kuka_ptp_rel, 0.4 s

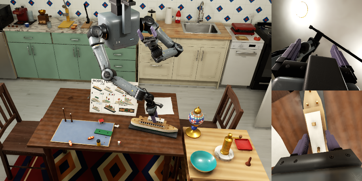R joints 39 5 -49 50 -44 -45 -137, 571 -9 122, 24 21 -95, 66 -75 0, 52. L joints 51 30 -71 116 44 36 -139, 384 -10 795, -12 -45 88, 78 50 37, 94. Torso joints 618. Base. Camera 1710 -924 1379, -70 44 -56, 53 85 1

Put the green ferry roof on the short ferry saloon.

R: PTP_REL {A1 -0.98, A2 1.78, A3 2.35, A4 6.65, A5 -4.33, A6 -4.43, A7 5.37}
